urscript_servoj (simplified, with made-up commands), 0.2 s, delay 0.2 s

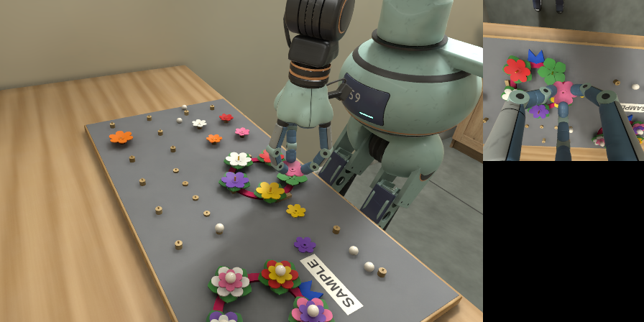R joints -21 34 116 -7 22 -37, 394 159 82, 1 0 -100, 43 90 1, 26, tips 0 -20 146, 19 10 147, -18 10 147. Torso joints 291. Base. Camera 752 558 437, -44 -70 -56, -86 50 5
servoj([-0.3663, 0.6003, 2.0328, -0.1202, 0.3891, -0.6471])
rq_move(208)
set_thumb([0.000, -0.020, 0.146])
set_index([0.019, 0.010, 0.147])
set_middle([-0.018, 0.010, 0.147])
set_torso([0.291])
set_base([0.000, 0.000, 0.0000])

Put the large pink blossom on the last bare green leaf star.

servoj([-0.3240, 0.5736, 2.0981, -0.1189, 0.3481, -0.6276])
rq_move(235)
set_thumb([0.000, -0.014, 0.144])
set_index([0.012, 0.007, 0.144])
set_middle([-0.011, 0.007, 0.144])
set_base([0.000, 0.000, 0.0002])
